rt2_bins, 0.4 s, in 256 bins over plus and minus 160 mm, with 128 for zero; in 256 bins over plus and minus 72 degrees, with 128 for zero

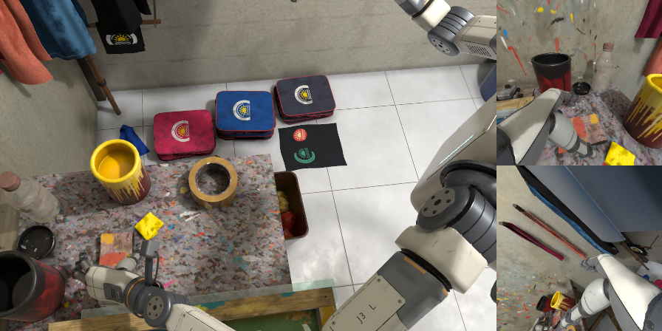R 555 -103 1048, -4 100 -9, 99 3 -12, 96, tips 15 -12 123, 21 106 124, 4 106 125, -13 107 122, -28 104 102. L 492 480 817, 52 -38 -77, -67 -73 -9, 92, tips 15 7 124, 24 -100 125, 6 -100 125, -10 -40 66, -21 -39 59. Camera 208 472 1658, 21 -35 -91, -79 -61 5

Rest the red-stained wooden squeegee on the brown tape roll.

0 128 128 128 128 128 128 0 128 128 128 128 128 128 128 128 128 128 128 128 128 128 128 129 127 123 128 128 129 12 128 128 128 128 128 128 128 128 128 128 128 128 128 128 128
